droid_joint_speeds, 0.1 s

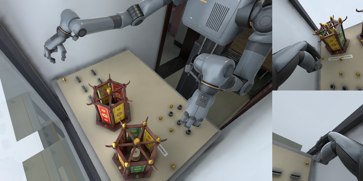R joints 47 28 -11 57 19 -60 21, 784 -363 222, 11 -1 -99, 97 -19 11, 28, tips 17 25 124, 26 69 125, 6 69 124, -13 40 67. L joints 6 17 -10 128 -5 -101 38, 500 273 235, 0 -1 -100, -90 -43 1, 13, tips 16 -32 123, 25 -62 124, 6 -62 125, -13 -40 66. Torso joints 749. Base. Camera 827 353 748, -39 -47 -79, -80 60 4

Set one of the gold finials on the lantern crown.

[0.32, 0.03, -0.04, -0.77, -0.09, 0.37, 0.15, 0.71, 0.000, 0.000, 0.000, 0.000, 0.000, 0.000, 0.000, 0.000, 0.000, 0.000, 0.000, 0.000, 0.00, 0.00, 0.00, 0.01, 0.00, 0.00, 0.00, 0.86, 0.000, 0.000, 0.000, 0.000, 0.000, 0.000, 0.000, 0.000, 0.000, 0.000, 0.000, 0.000, 0.000, 0.000, 0.000, 0.00]
